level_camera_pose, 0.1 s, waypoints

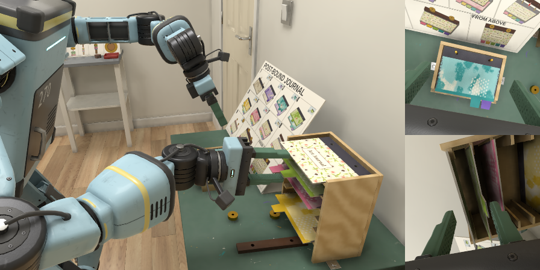R 147 351 528, 98 13 15, -13 99 -2, 48. L 33 345 802, 40 91 6, 15 0 -99, 110. Base. Camera 543, -2 46 89, 100 3 0
R537588382598513515487599498048 L508586451540591506515500401110 B500500500

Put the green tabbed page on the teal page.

R538588382598513516487599498048
